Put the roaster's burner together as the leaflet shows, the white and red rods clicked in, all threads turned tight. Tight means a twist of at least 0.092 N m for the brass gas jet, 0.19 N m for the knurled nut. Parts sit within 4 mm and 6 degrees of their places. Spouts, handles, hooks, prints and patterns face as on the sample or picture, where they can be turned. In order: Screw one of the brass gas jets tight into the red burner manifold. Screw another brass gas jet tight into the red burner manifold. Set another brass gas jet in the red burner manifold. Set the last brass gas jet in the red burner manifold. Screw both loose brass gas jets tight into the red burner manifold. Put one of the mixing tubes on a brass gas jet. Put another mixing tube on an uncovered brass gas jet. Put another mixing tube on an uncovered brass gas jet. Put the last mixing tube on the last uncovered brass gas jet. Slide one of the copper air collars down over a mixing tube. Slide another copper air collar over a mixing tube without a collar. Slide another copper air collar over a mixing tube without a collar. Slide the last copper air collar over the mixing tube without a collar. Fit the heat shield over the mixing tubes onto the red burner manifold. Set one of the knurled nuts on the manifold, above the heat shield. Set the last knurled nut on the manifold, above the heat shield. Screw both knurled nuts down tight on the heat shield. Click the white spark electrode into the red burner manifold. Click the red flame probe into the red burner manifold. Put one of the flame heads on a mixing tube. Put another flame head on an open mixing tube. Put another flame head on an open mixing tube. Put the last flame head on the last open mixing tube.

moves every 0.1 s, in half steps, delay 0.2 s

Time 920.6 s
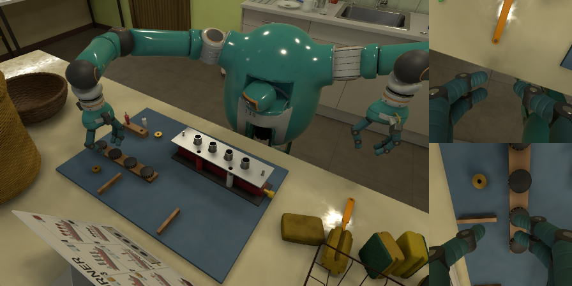C542 R424641404502600501555498584032t500474645i512523646m488523646e426590476 L612624391499600499404500528032t500525645i512476647m488476647e679571424

R451546498t500492502
R467532499
R478522500499500502500
hold
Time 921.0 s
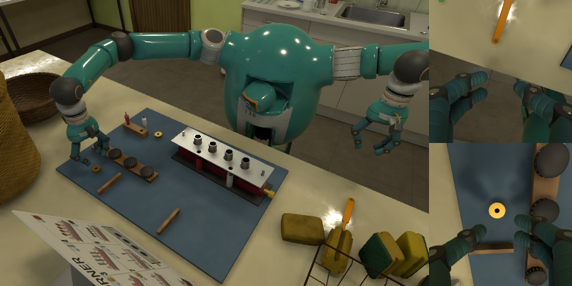C542 R411652403502600501554498584035t500473645i512525646m488525646e426594475 L612624391499600499404500528032t500525645i512476647m488476647e679571424

R498502499
hold
R500500500
R500502500
R500512500
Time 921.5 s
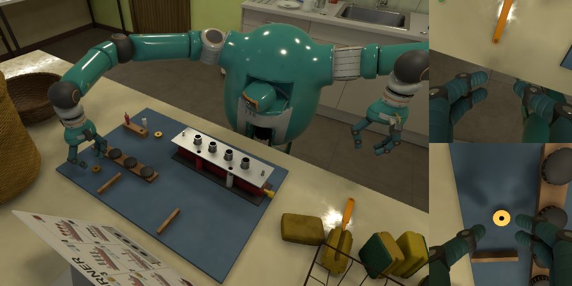C542 R409654403501600500554499584036t500473645i512526646m488526646e426596475 L612623391499600499404500528032t500525645i512476647m488476647e679571424

R503524499
R503536499
R501544498
R500538500
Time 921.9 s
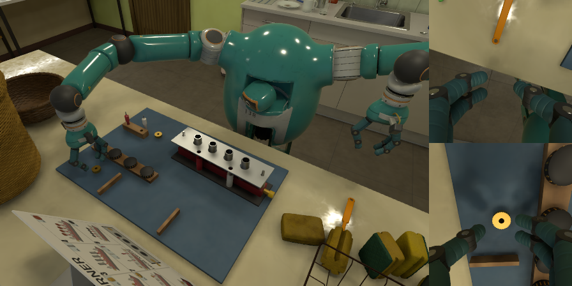C542 R409657403501600500554499584036t500473645i512526646m488526646e425597475 L612624391499600499404500528032t500525645i512476647m488476647e679571424

R500524500
R502510501
hold
hold
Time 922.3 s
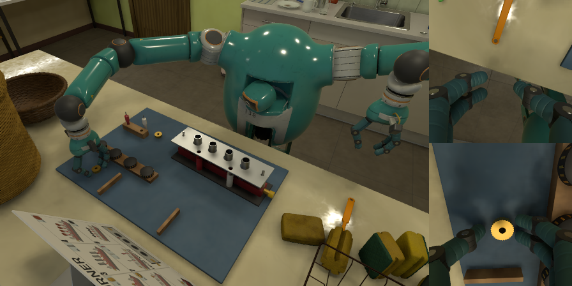C542 R409664403501600500554499584036t500473645i512526646m488526646e425600475 L612624391499600499404500528032t500525645i512476647m488476647e679571424

hold
Rt500508500i500492500m500492500
Rt500511500i500489500m500489500
Rt500511500i500488500m500488500
Rt500501500i500499500m500499500
Rt500504498i500498499m500497499
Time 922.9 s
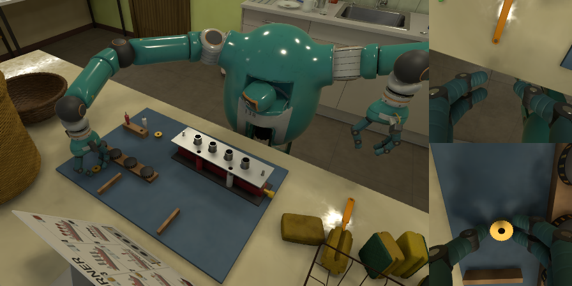C542 R409664403501600500554499584025t500478645i512521647m488520647e425600475 L612624391499600499404500528032t500525645i512476647m488476647e679571424

Rt500510496i500494497m500494497
Rt500512495i500491497m500491497
Rm500492497
R500494500t500511496i500490497m500491497
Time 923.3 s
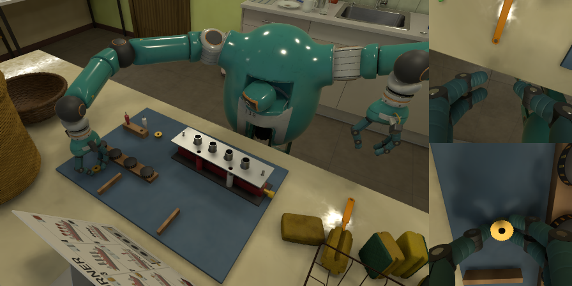C542 R409664403501600500554499584020t500481645i512518647m488518647e425600475 L612624391499600499404500528032t500525645i512476647m488476647e679571424

R500486500
R506474499500490500500
R517462497500472500500m500491497
R532452495498452499500
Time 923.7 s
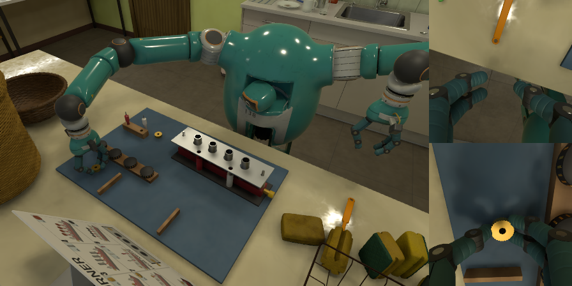C542 R409663403501600500554499584017t500483644i512517646m488517646e425599475 L612624391499600499404500528032t500525645i512476647m488476647e679571424

R551444493498436499500
R563440492500430500500
R566440491500426500500
R567442490501426498500
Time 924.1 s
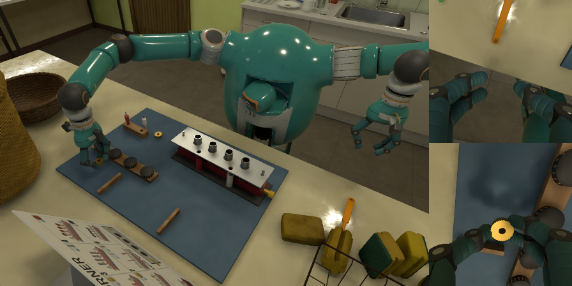C542 R416653402501600499524500597017t500482645i512517646m488516646e425595476 L612623391499600499404500528032t500525645i512476647m488476647e679571424

R569444491501426498500
R573450489500426500500
R580458489498426499500
R584472489499426497500
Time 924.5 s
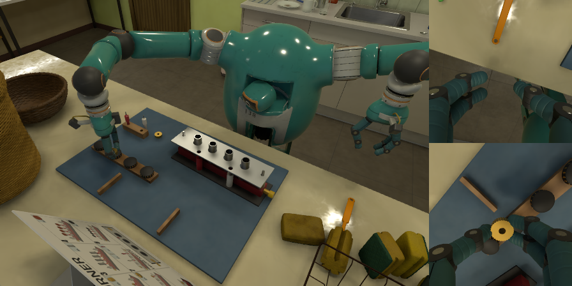C542 R431640400501600500468500595017t500482645i512517646m488516646e427591473 L612624391499600499404500528032t500525645i512476647m488476647e679571424

R584484489501426498500
R588494487500426500500e516496465
R588498487500426500500
R590498488500426500500
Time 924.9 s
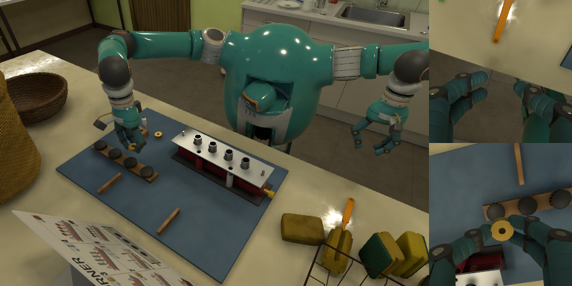C542 R449634398501600500422501563017t500482645i512517646m488516646e429590467 L612624391499600499404500528032t500525645i512476647m488476647e679571424

R590500488498428499500
R590500488499428497500
R588500487501426498500
R588500487500426500500
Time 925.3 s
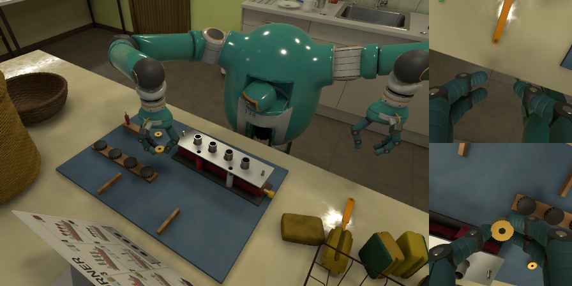C542 R469633395501600500401501511017t500482645i512517646m488516646e434590458 L612624391499600499404500528032t500525645i512476647m488476647e679571424

R589500490498426499500
R589500490498426499500
R588500487500426500500e546480454
R588500487500426500500e551474457
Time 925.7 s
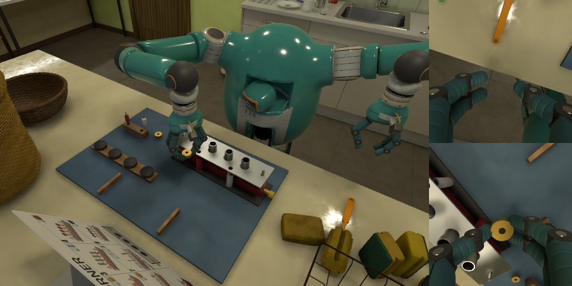C542 R488633392501600500410501456017t500482645i512517646m488516646e441592447 L612624391499600499404500528032t500525645i512476647m488476647e679571424

R588498487498426499500e553488456
R589498490498426499500
R589504490500426500500
R588498487500428500500
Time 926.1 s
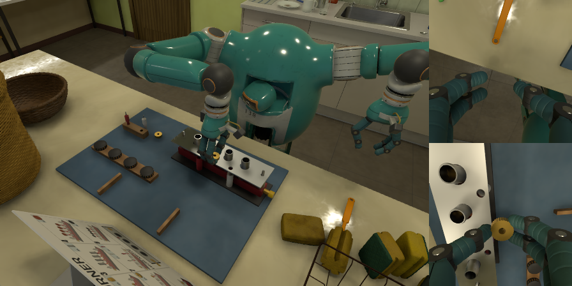C542 R508633389501600500448500415017t500482645i512517646m488516646e453588437 L612623391499600499404500528032t500525645i512476647m488476647e679570424

R587498489500428500500
R579500490498432499500
R569500491498442499500
R553500492500456500500
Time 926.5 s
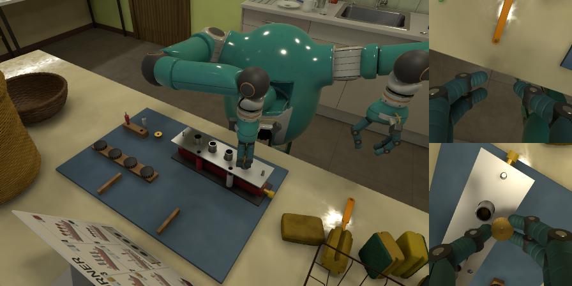C542 R528633387501600500500500400017t500482645i512517646m488516646e467589428 L612624391499600499404500528032t500525645i512476647m488476647e679571424

R535500495500470500500
R519500496498482499500
R507500500
hold
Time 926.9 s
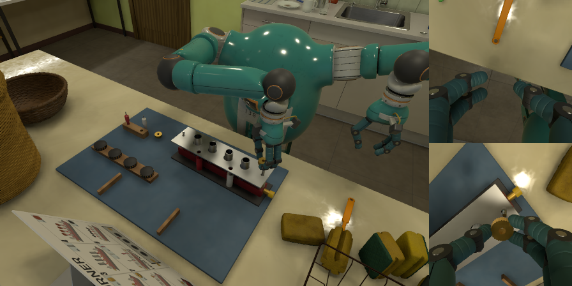C542 R540633385501600500535500406017t500482645i512517646m488516646e477589423 L612624391499600499404500528032t500525645i512476647m488476647e679571424

R500500500500500500500
hold
hold
R500508500
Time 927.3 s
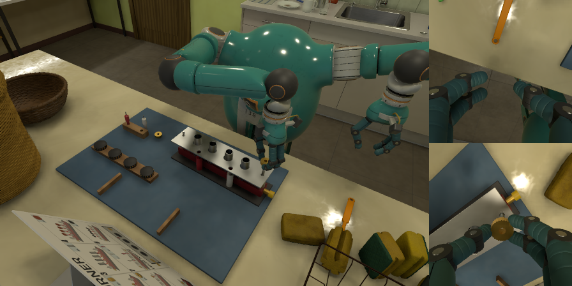C542 R541633385502600500538499408017t500482645i512517646m488516646e478589423 L612624391499600499404500528032t500525645i512476647m488476647e679571424

R498518499498500499500
R498522499498500496500
R498516499498500496500
R498512499
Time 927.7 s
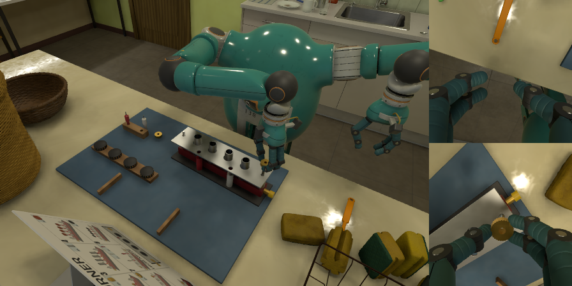C542 R541635385502600499538499408017t500482645i512517646m488516646e478591423 L612624391499600499404500528032t500525645i512476647m488476647e679571424

R500510500
R502510501
R500512500
R500514500
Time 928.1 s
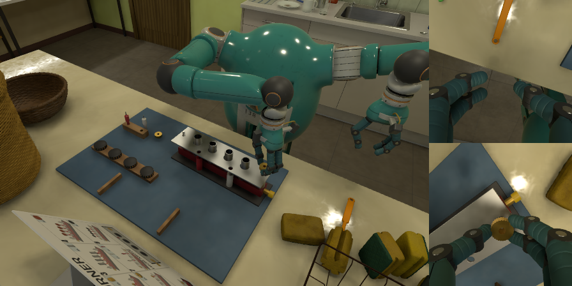C542 R540638385504600498538497408017t500482645i512517646m488516646e476593423 L612624391499600499404500528032t500525645i512476647m488476647e679571424

R500516500
R500514500
R500508500
R500504500
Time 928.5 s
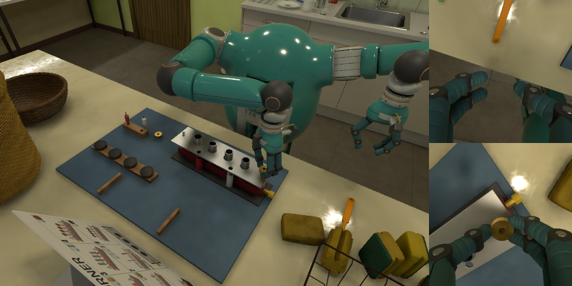C542 R541641385504600498538497408017t500482645i512517646m488516646e476594423 L612624391499600499404500528032t500525645i512476647m488476647e679571424

hold
hold
hold
R502498501500544500500
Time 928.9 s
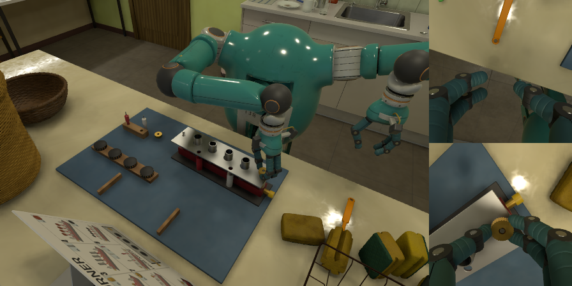C542 R540643385504600498538497408017t500482645i512517646m488516646e476595423 L612624391499600499404500528032t500525645i512476647m488476647e679571424

R503498499503590499500
R503498499504606501500
R503498499504606501500
R503498499503606499500
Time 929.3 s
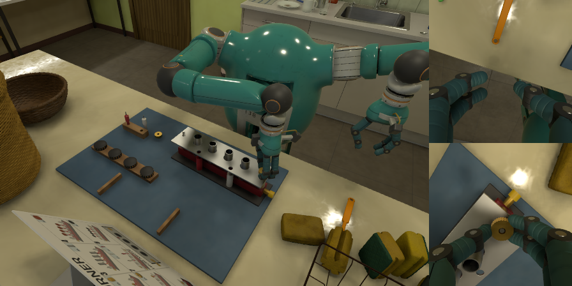C542 R541643385503600499506498400017t500482645i512517646m488516646e476595423 L612624391499600499404500528032t500525645i512476647m488476647e679571424

R503498499502606501500
R503498499502608501500
R501498498500606500500
R501498498500606500500
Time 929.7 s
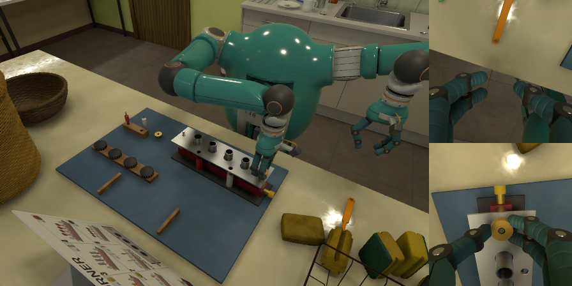C542 R541643385502600501433502426017t500482645i512517646m488516646e478594423 L612623391499600499404500528032t500525645i512476647m488476647e679571424

R501498498500606500500
R501500498500606500500
R499498497500606500500
R499498497500606500500
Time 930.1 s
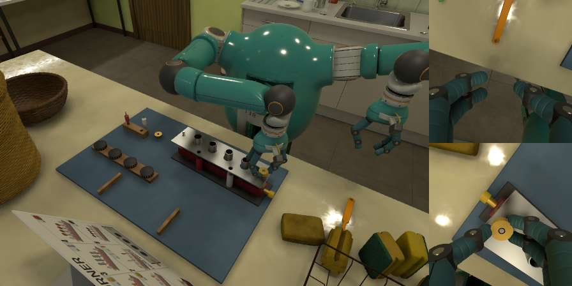C542 R541643385502600501400502497017t500482645i512517646m488516646e478593423 L612623391499600499404500528032t500525645i512476647m488476647e679571424

R499500497500606500500
R499498497500606500500
R498498499500606500500
R498500499500606500500
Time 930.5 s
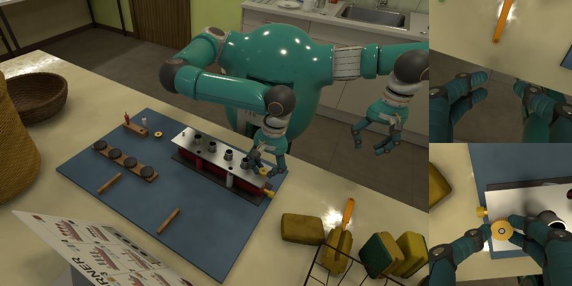C542 R541643384502600500428501569017t500482645i512517646m488516646e478591423 L612623391499600499404500528032t500525645i512476647m488476647e679571424

R498500499500606500500
R497498498500604500500
R497498501500604500500e496484502
R497500501500606500500
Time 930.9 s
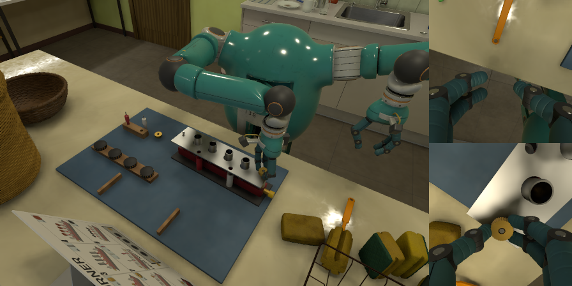C542 R541643384502600500499500600017t500482645i512517646m488516646e478590423 L612624391499600499404500528032t500525645i512476647m488476647e679571424

R497500501500606500500
R497498501500606500500
R497498501500606500500
R497500501500606500500
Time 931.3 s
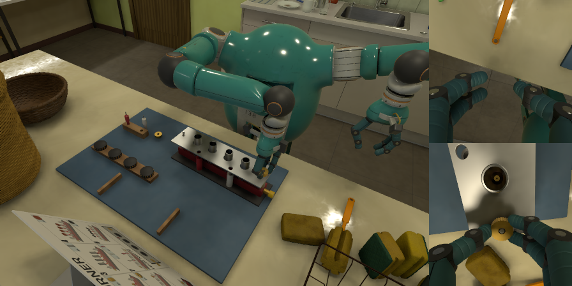C542 R541643384502600500563499578017t500482645i512517646m488516646e477587423 L612624391499600499404499528032t500525645i512476647m488476647e679571424

R497500501500598500500
R497498501500562500500
R497498501500522500500
R500500500500504500500i500490496
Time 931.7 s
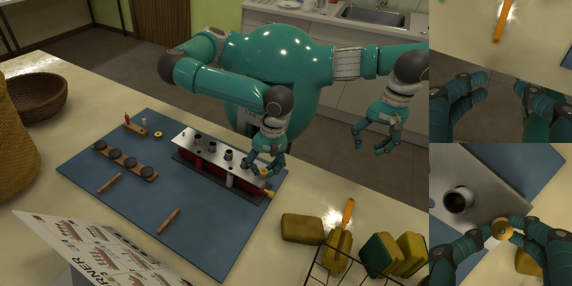C542 R541643384502600500600498502017t500482645i512517646m488516646e477585424 L612623391499600499404500528032t500525645i512476647m488476647e679571424

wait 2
Rt500508497i500492497m500494498
Rt500503499i500497499m500498499
Rt500499500i500501500m500501500
Rt500498500i500502500m500502500
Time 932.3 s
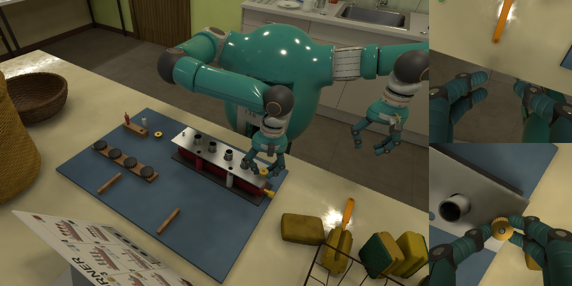C542 R541643384502600500600498492018t500482645i512517646m488517646e477585424 L612624391499600499404500528032t500525645i512476647m488476647e679571424

Rt500497500i500503500m500503500
Rt500496500i500504500m500504500
Rt500496500i500505500m500506500
Rt500497500m500504500
Ri500502500
Rt500499500
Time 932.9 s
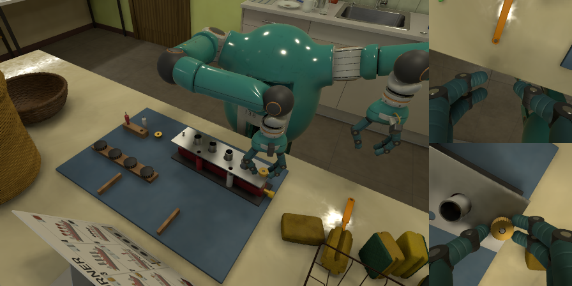C542 R541643384502600500600498492029t500477645i512523646m488522646e477585424 L612624391499600499404500528032t500525645i512476647m488476647e679571424

R500498500
R500494500
R500490500
R500484500
R497476501500498500500
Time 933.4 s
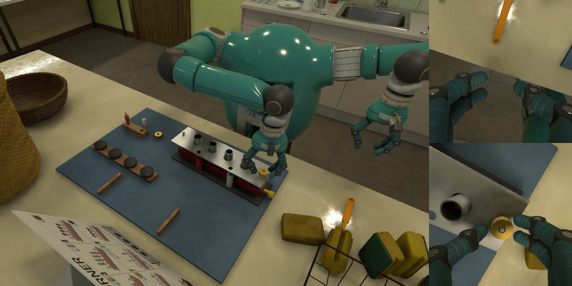C542 R541642384502600500600498492031t500475645i512524646m488524646e477585424 L612624391499600499404500528032t500525645i512476647m488476647e679571424

R487464508500482500500
R476458518500464500500
R460468531500446500500
R443486541500430500500
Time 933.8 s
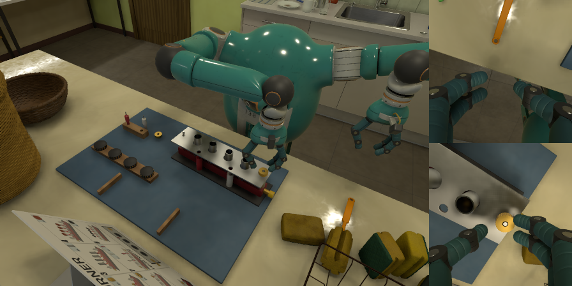C542 R539636385502600500600498501031t500475645i512524646m488524646e476582425 L612624391499600499404500528032t500525645i512476647m488476647e679571424

R438496545500424500500
R437500547502422501500
R438500545502422501500
R438500545501422498500
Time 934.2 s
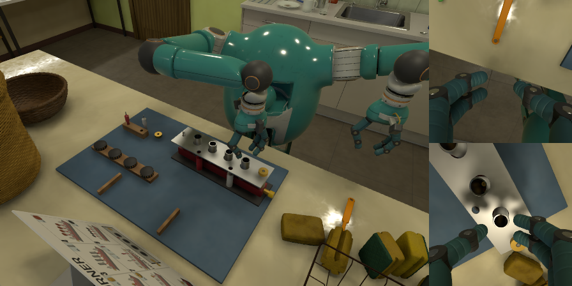C542 R527633394502600499586498551031t500475645i512524646m488524646e464582431 L612624391499600499404499528032t500525645i512476647m488476647e679571424

R438500545501422498500
R435500546500422500500
R437500547500422500500
R438500545500424500500
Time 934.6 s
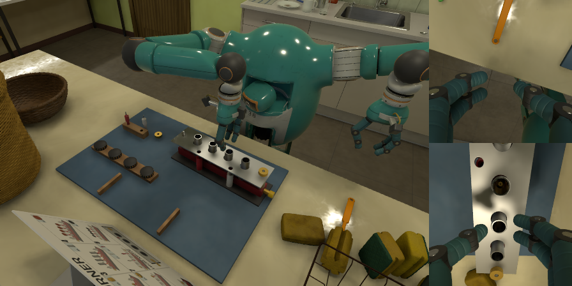C542 R513633404503600500543499590031t500475645i512524646m488524646e450584440 L612624391499600499404499528032t500525645i512476647m488476647e679571424

R438500545500424500500
R438500545500422500500
R438500545500422500500
R438500545500422500500
